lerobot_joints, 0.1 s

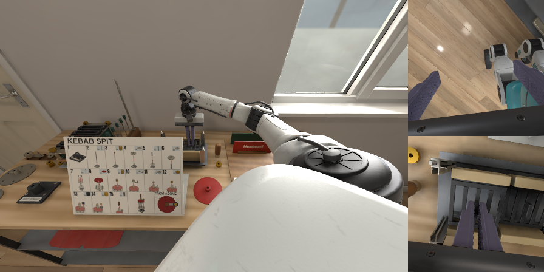R joints 61 58 -54 74 -107 97 -116, 508 -454 94, -1 2 -100, 80 60 0, 7. L joints 12 127 26 129 -37 92 -135, 248 279 365, 0 0 -100, 0 -100 0, 128. Torso joints 337. Base. Head -52 38. Camera 123 -68 560, 49 -62 -61, -79 -61 0
{"right_j1.pos": 61.4, "right_j2.pos": 57.5, "right_j3.pos": -54.0, "right_j4.pos": 73.8, "right_j5.pos": -106.5, "right_j6.pos": 96.7, "right_j7.pos": -116.4, "right_grip.pos": 6, "left_j1.pos": 11.9, "left_j2.pos": 127.5, "left_j3.pos": 26.0, "left_j4.pos": 128.9, "left_j5.pos": -37.4, "left_j6.pos": 92.0, "left_j7.pos": -135.1, "left_grip.pos": 100, "t1.pos": 337.5, "forward.pos": 0.0, "left.pos": 0.0, "turn_left.pos": 0.0, "pan.pos": -52.1, "tilt.pos": 37.7}

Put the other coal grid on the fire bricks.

{"right_j1.pos": 60.0, "right_j2.pos": 57.3, "right_j3.pos": -54.4, "right_j4.pos": 73.5, "right_j5.pos": -106.8, "right_j6.pos": 94.9, "right_j7.pos": -116.5, "right_grip.pos": 0, "left_j1.pos": 12.0, "left_j2.pos": 127.4, "left_j3.pos": 26.0, "left_j4.pos": 128.9, "left_j5.pos": -37.4, "left_j6.pos": 92.0, "left_j7.pos": -135.1, "left_grip.pos": 100, "t1.pos": 337.5, "forward.pos": 0.0, "left.pos": 0.0, "turn_left.pos": 0.0, "pan.pos": -52.1, "tilt.pos": 37.7}
